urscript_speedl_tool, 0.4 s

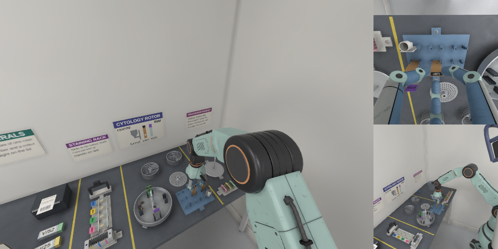R 42 627 477, -1 100 0, -100 -1 4, 25, tips 0 -20 147, 18 10 147, -18 11 147. Base. Head -5 30. Camera 720, 0 49 87, 100 0 0

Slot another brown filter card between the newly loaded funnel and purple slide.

speedl(in_tool([0.001, -0.001, 0.012, 0.00, 0.00, 0.00]), a=5)
rq_move(214)
set_thumb([0.000, 0.007, 0.002])
set_index([-0.007, -0.001, 0.001])
set_middle([0.008, -0.004, 0.001])
set_base([0.000, 0.000, 0.000])
set_head([0.00, 0.00])
